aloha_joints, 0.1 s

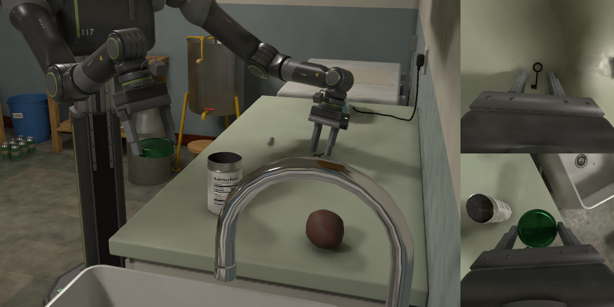R joints 53 -3 68 6 -98 -4, 700 -79 182, 32 12 -94, 35 -94 0, 84. L joints 21 45 61 -120 89 -90, 511 501 18, 8 -30 -95, -97 -26 0, 42. Torso joints 817. Camera 1731 -451 549, -83 44 -34, 47 88 0
[0.367, 0.783, 1.071, -2.090, 1.561, -1.570, 0.38, 0.927, -0.054, 1.180, 0.102, -1.714, -0.068, 0.76, 0.817]

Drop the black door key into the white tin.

[0.364, 0.781, 1.071, -2.098, 1.553, -1.572, 0.02, 0.927, -0.054, 1.182, 0.102, -1.714, -0.068, 0.64, 0.817]
